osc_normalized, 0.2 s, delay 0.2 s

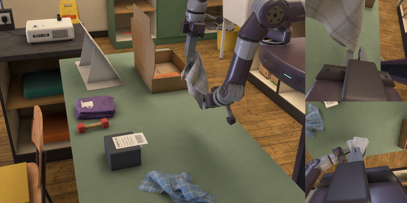R 478 -74 340, 12 0 -99, 1 -100 0, 2. L 403 -29 137, 0 -77 -63, -100 0 0, 19. Base. Camera 924 1137 815, -22 -86 -47, -97 25 -1

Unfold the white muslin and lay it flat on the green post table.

[0.000, -0.002, 0.000, 0.000, 0.000, 0.000, 0.88, 0.001, -0.077, -0.042, -0.006, 0.005, 0.005, 0.60, 0.000, 0.000, 0.000]
